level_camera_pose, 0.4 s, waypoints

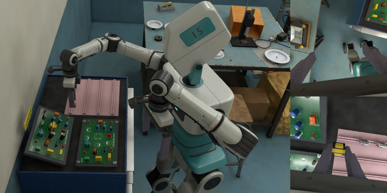R -279 1121 1247, -1 100 0, -3 0 100, 33. L 89 880 793, 0 100 0, -40 0 92, 128. Base. Camera 1202, 4 65 76, 100 -7 0
R430780562499600500497500600033 L522720448500600500460500592128 B500500500

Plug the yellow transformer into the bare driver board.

R456779533500600500497500600023
